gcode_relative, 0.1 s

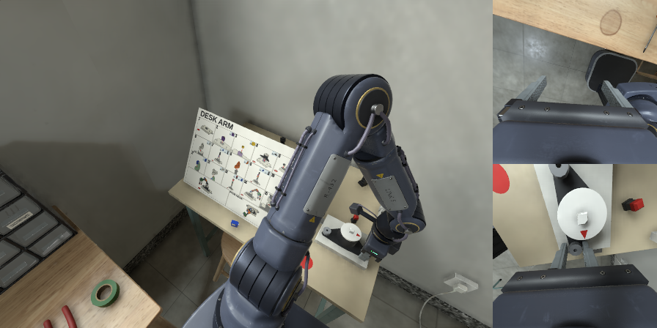R -137 -480 42, 0 0 -100, -9 -100 0, 29. L 189 470 234, 0 0 -100, 17 -99 0, 110. Base. Camera 13 -66 715, 38 -56 -74, -83 -56 0

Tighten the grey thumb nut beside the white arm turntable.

T1 G91 G1 X0.2 Y-0.1 Z-0.4 A0.1 B-0.2 C0.5 S28.7
